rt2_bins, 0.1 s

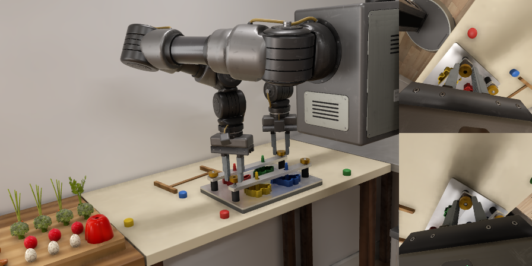R 480 -91 920, -1 -1 -100, -71 -71 1, 30. L 370 186 929, -1 0 -100, 87 50 0, 29. Base. Camera -558 850 1347, 83 -50 -24, -53 -84 -8

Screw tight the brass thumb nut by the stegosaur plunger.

0 128 128 128 128 128 128 213 128 128 128 128 128 128 211 128 128 128
